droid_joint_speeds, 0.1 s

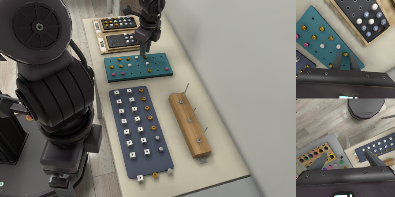R joints -19 126 25 120 -73 29 138, 405 -325 258, 0 0 -100, 0 100 0, 110. L joints 93 41 -113 92 -69 2 115, 500 213 49, 0 0 -100, 44 90 0, 21. Torso joints 729. Base. Camera 496 -490 693, 4 60 -80, 99 8 12

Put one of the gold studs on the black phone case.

[-0.01, 0.01, 0.01, 0.00, 0.00, 0.01, 0.01, 0.00, -0.18, -0.05, -0.04, -0.15, 0.15, -0.08, -0.08, 0.81, -0.001, 0.000, 0.000, 0.00]
